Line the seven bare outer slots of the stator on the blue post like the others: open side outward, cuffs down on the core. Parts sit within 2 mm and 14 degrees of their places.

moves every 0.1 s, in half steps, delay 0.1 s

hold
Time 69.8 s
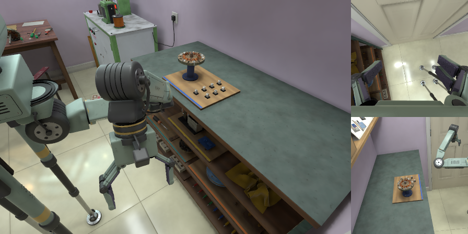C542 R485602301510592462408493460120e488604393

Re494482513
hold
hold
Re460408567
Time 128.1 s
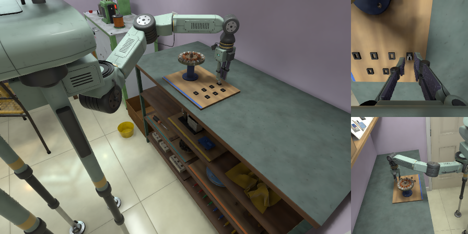C542 R560622466500600499582501557022e470565465

hold
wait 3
R500506500
R500514500
R500518500
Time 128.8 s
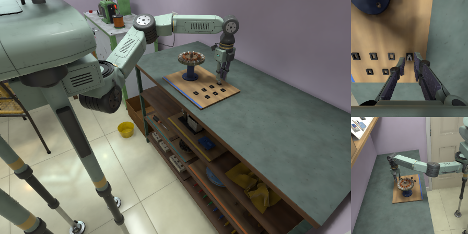C542 R560623466500600500583500556022e470566466

R500516500
R498512500
R498508500
R500504500
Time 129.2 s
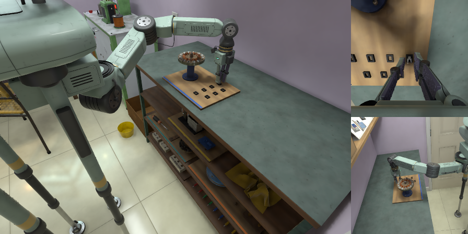C542 R560626466500600500583500556022e469567466

hold
R500500500500500500488
R500500500
hold
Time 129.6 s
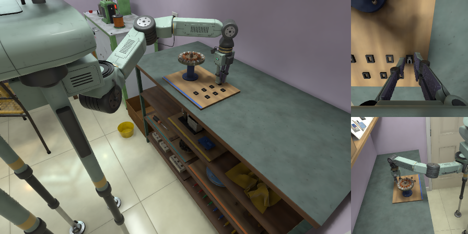C542 R560626466500600500583500556021e469567466

hold
hold
hold
R500500500500500500497
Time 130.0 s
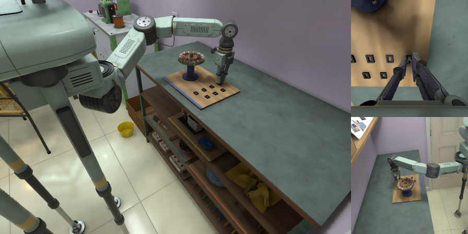C542 R560626466500600500583500556012e469567466

hold
hold
R500486500
R500468500500498500500
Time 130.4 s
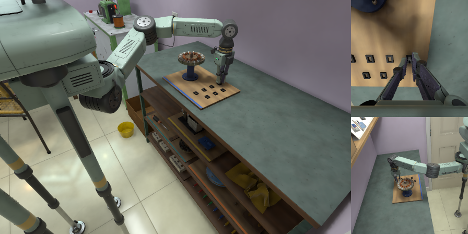C542 R560625466500600500583500556012e469567466

R496444501500492500500e500496498
R490424504500484500500e496494499
R480410511500476500500
R466404518500470500500
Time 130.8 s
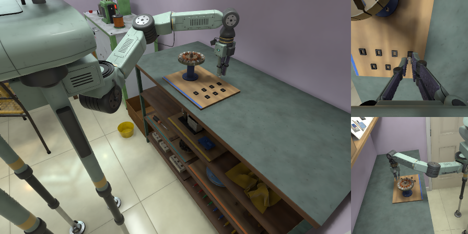C542 R558611467500600500576500565012e468563465

R447408523500466500500
R436418528500466500500
R424438534500468502500
R424458534500474502500e438486508
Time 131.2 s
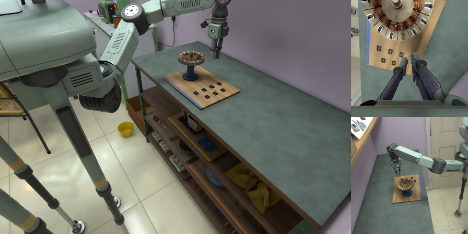C542 R545593472501600500559499581012e457554464

R438486528498482502500e450512518
R462508518498490500500e468520517
R483520509500494500500e483514511
R494516503
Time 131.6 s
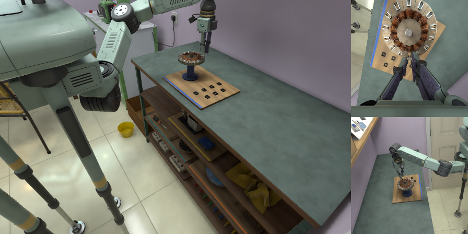C542 R536593477501600500550500587012e449556467

R500510500
R500508500
hold
R500502500
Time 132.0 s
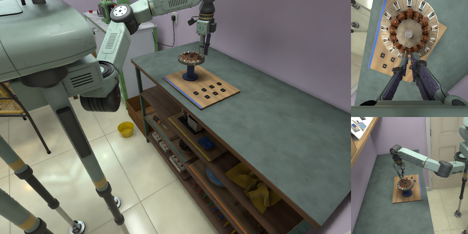C542 R536595477500600500550500587012e448557467

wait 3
R500502500
R500504500
R500508500
R500510500
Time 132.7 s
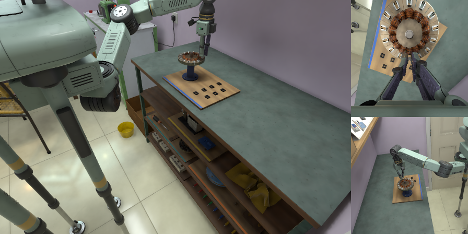C542 R536596477500600500550500587012e448557467

R500512500
R500510500
R500508500
R500506500
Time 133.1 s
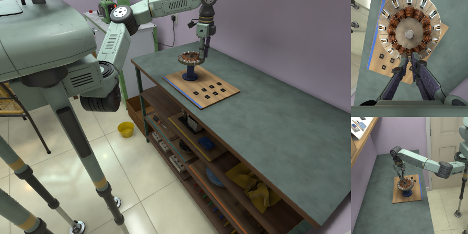C542 R536598477500600500550500587012e448558468

hold
hold
hold
R500500500500500500510
hold
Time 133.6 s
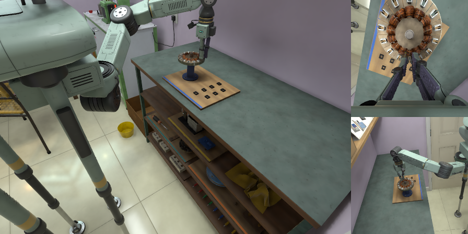C542 R536598477500600500550500587012e448558468

hold
hold
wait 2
R500492498
R495480497500500500540
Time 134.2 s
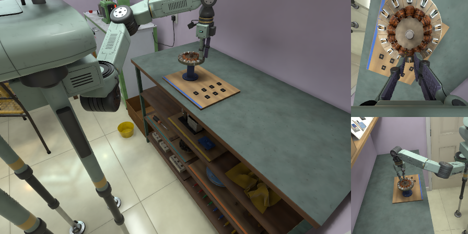C542 R535598477500600500550500587022e448558468

R486466486505500495540
R476458474512500486540
R463454459519500477540e421494502
R454456453524500472540e408506505
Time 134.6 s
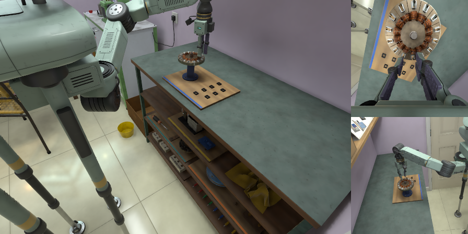C542 R532591473507600506550491586038e438554467

R449458449529500467540e401510500
R451458447529500467539e411520500
R458462454522500472500e431520501
R466468465515500479500e451510496
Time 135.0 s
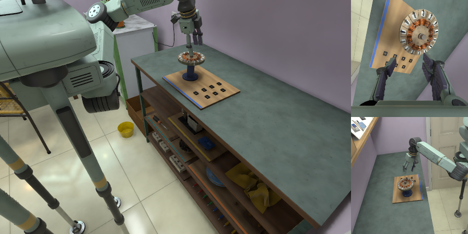C542 R522581462530592526544462581073e420557467

R478478475510500488500
R488486486505500495500
R495492493
R495496497500500498500
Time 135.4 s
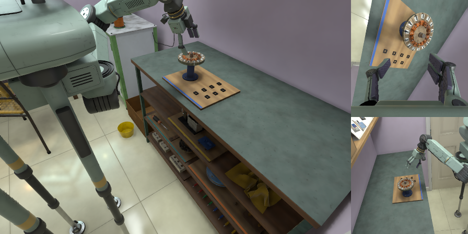C542 R517577457538587533540453578090e415557466

hold
hold
hold
R500500498
hold
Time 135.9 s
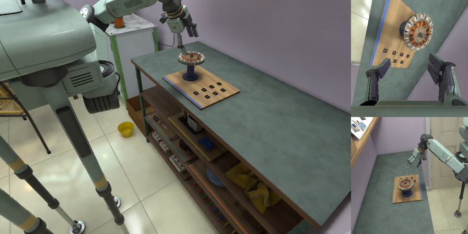C542 R517577457538586532540453579090e414558466

hold
hold
hold
hold
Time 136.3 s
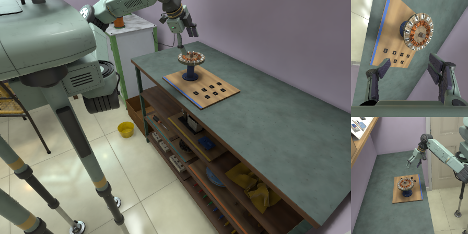C542 R517577457538587532540453579090e414557466

hold
hold
hold
hold
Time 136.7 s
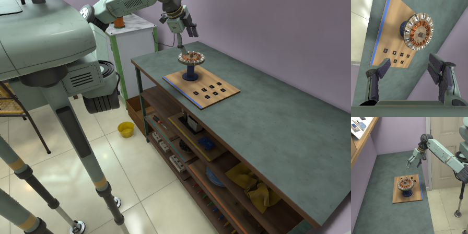C542 R517577457538587532540453579090e414557466

done
